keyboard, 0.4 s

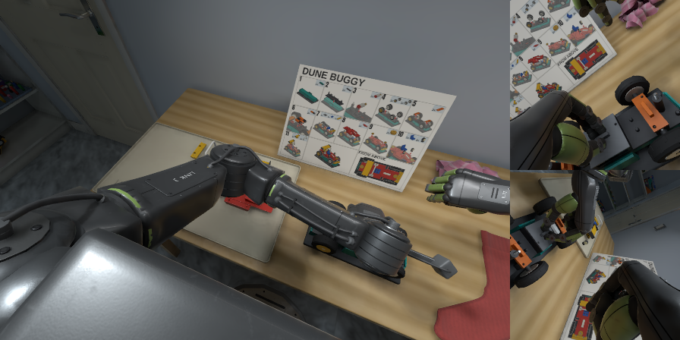R 419 463 247, 1 89 46, -94 -16 31, 0, tips 21 44 80, 17 48 124, 6 43 75, -10 40 66, -22 39 60. L 264 546 190, 5 100 -1, -41 1 -91, 2, tips 15 -38 124, 23 -55 126, 7 -55 125, -10 -43 57, -22 -42 52. Base. Head 22 55. Camera 623, 0 82 58, 100 0 0

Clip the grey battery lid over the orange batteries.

L> a1 f6 w1 x1
